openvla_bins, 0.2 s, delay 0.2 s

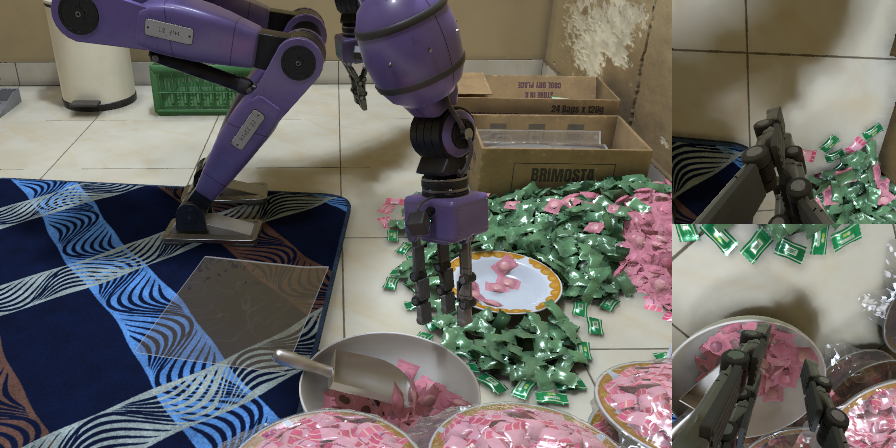R 162 118 975, 8 97 22, 67 12 -73, 38. L 62 -310 1719, 9 87 48, 96 -20 18, 0. Camera 745, 0 -88 -47

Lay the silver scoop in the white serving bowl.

117 126 138 129 156 137 63 128 128 128 128 128 128 0
